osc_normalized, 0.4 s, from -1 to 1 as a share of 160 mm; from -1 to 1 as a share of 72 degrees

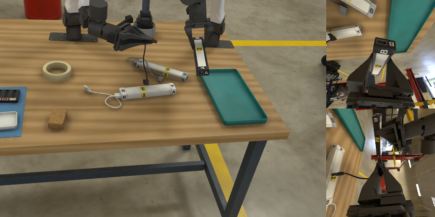R 393 -27 187, 45 89 -4, -12 11 99, 10. L 397 144 179, 38 14 -91, 10 98 19, 39. Camera 1529 -187 815, -77 16 -62, 12 99 12

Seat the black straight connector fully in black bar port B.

[0.000, 0.000, 0.000, 0.000, 0.000, 0.000, 1.00, 0.049, -0.195, -0.009, -0.225, -0.084, 0.541, 0.22]
